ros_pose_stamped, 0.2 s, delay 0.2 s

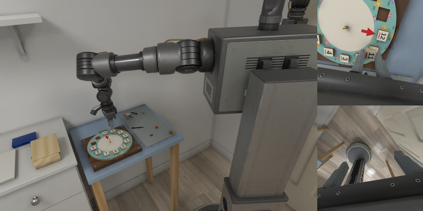R 453 -358 487, 0 0 -100, 0 -100 0, 110. L 314 653 88, 0 0 -100, 87 49 0, 25. Camera -621 376 755, 86 -1 -50, -3 -100 -4
right_pose: {position: {x: 0.4532, y: -0.3575, z: 0.4873}, orientation: {x: -1.000, y: 0.000, z: 0.000, w: 0.000}}
right_gripper: {position: 0.1100}
left_pose: {position: {x: 0.3142, y: 0.6531, z: 0.0879}, orientation: {x: 0.506, y: 0.862, z: -0.002, w: 0.001}}
left_gripper: {position: 0.0249}

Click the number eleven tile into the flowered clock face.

right_pose: {position: {x: 0.4535, y: -0.3578, z: 0.4871}, orientation: {x: -1.000, y: 0.000, z: 0.000, w: 0.000}}
left_pose: {position: {x: 0.2826, y: 0.7294, z: 0.0631}, orientation: {x: 0.503, y: 0.865, z: 0.003, w: 0.001}}
left_gripper: {position: 0.0000}
